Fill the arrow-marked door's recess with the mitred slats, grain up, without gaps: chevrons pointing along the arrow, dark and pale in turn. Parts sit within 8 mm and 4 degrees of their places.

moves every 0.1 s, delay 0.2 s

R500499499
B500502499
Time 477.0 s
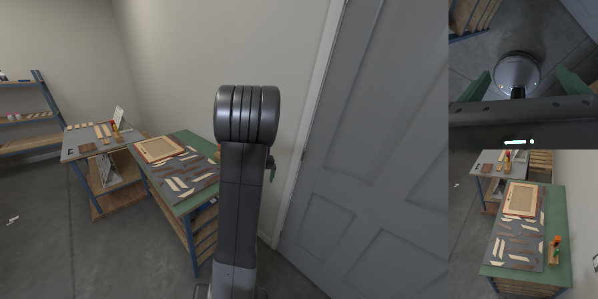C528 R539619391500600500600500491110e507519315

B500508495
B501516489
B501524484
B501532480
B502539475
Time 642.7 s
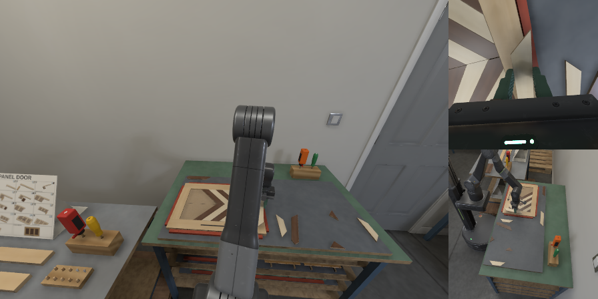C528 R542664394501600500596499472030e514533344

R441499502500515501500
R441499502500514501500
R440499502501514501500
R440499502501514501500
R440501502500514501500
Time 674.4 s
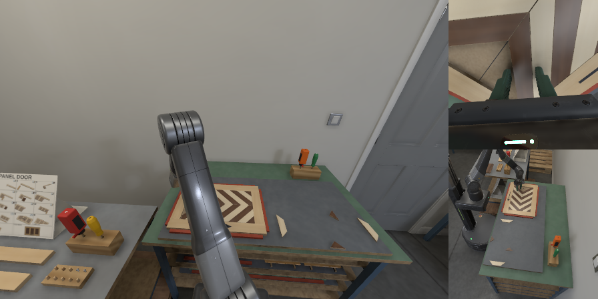C528 R460671396500600500564500423039e471537343

hold
R508494498500502500500
R517488497500505500500
R531485496500509500500
R543487494500513500500
R556490492500517500500
R564493491500520500500
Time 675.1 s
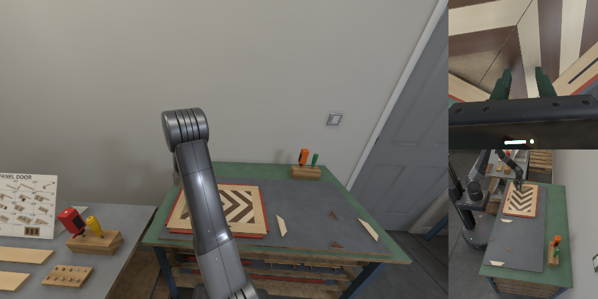C528 R470667394500600500556500417039e478533340

R568496491500521500500
R569499491500521499500
R569500491500520499500
R568500491500521499500
R568499491500521499500
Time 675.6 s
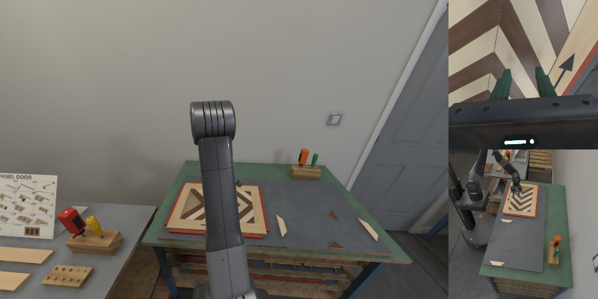C528 R504665389499600500522500403039e496529339

R568499491500521499500
R568499491500521499500
R569500491500521499500
R569500491500521499500
R568500491500521499500
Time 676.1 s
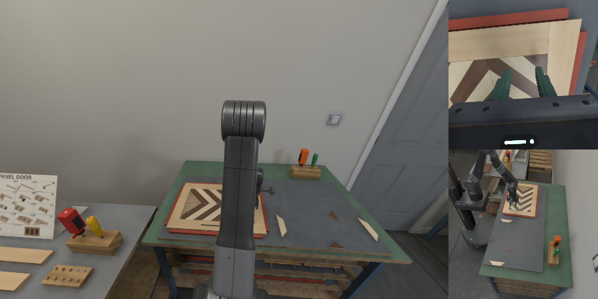C528 R544665383499600500480500402039e515530339

R568499492500521499500
R568499491500521499500
R568500491500521499500
R568500491500521499500
R568499492500521499500
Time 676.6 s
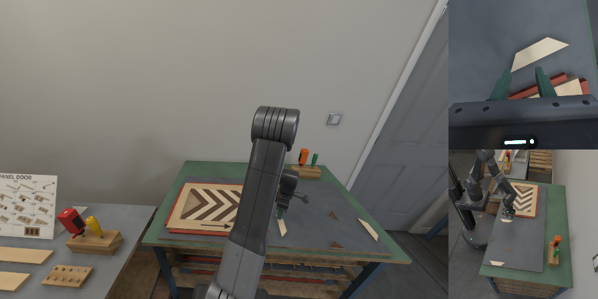C528 R576665379499600500447500415039e535535338

R568499491500521499500
R568500491500521499500
R567500491500520499500
R567499491500520499500
R567499491500521499500
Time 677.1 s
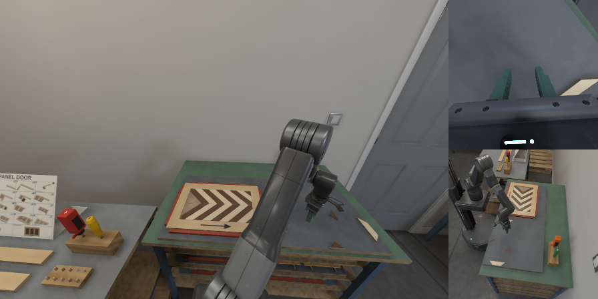C528 R613665373500600500418500442039e556546337

R567499491500521500500
R566500491500521500500
R566501491500521499500
R565503491500520499500
R558504492500518499500
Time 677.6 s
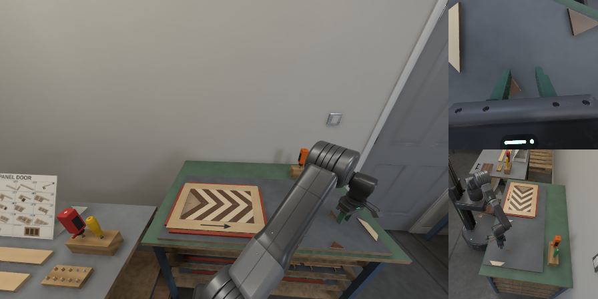C528 R653665368499600500402499482039e576564336

R548505493500515499500
R534504495500511499500
R521503497500507499500
R509500498
hold
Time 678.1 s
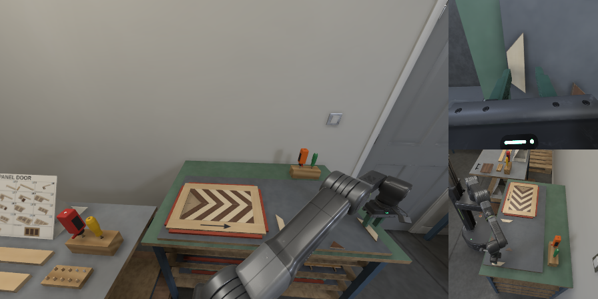C528 R675668364499600500400499506039e590588335

hold
R499499500
hold
R499501500
R498507501
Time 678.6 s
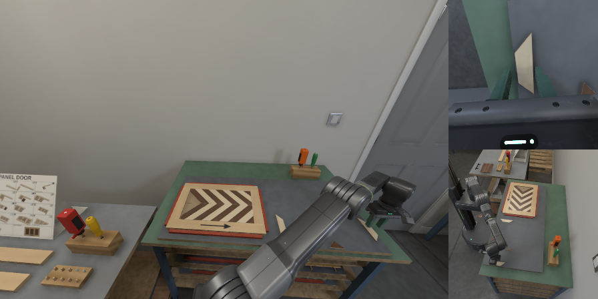C528 R676668364500600500400500507039e590589335

R498514502
R498515502500501500500
R499511500
R499506499
R499503499
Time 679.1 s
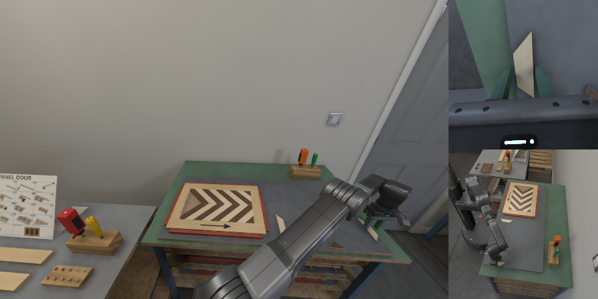C528 R676674365500600500400500508039e591592336

R499501499
hold
hold
hold
hold
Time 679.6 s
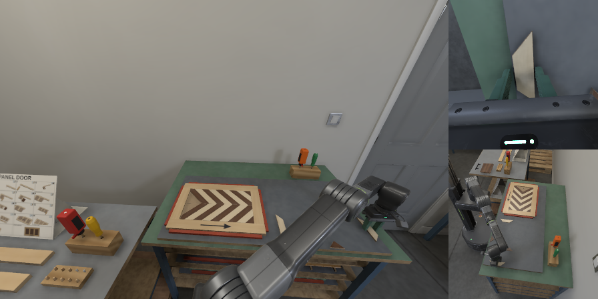C528 R676675365500600500400500508039e591592336

hold
R497498499
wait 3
R498499499500500500461
hold
hold
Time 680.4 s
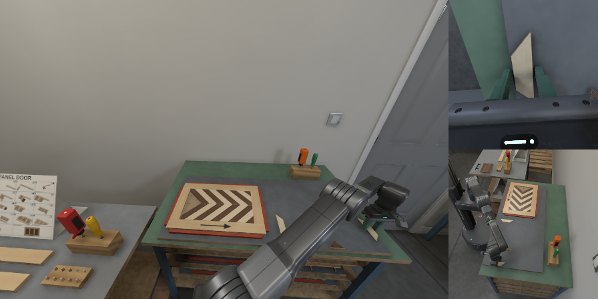C528 R675675365500600500400500508037e591591336

hold
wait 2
R499494499
R499486499
R494479500501497500500
R484478502501492500500
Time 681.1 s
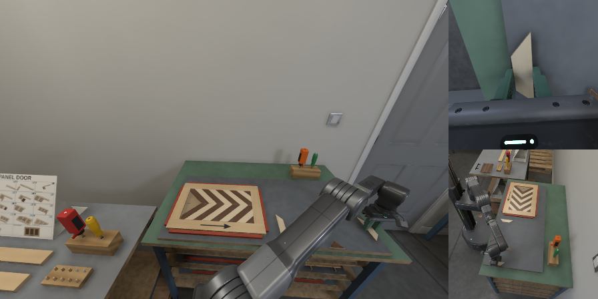C528 R675673365500600500400500508030e590590336

R471481506500486500500
R457486509500479500500
R445491511500473500500
R438495511500470500500
R436498512500469500500
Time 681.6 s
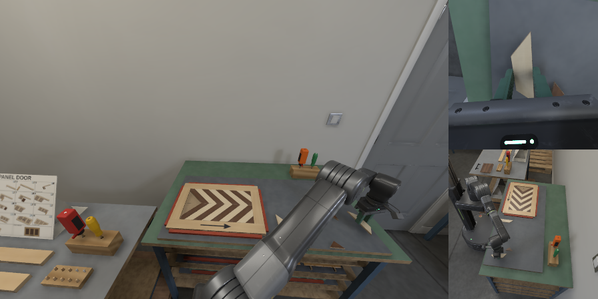C528 R658665369500600500403500477030e579569337

R435499513500468501500
R435499513499468501500
R435499513500468500500
R435499513500468500500
R435499512500468501500
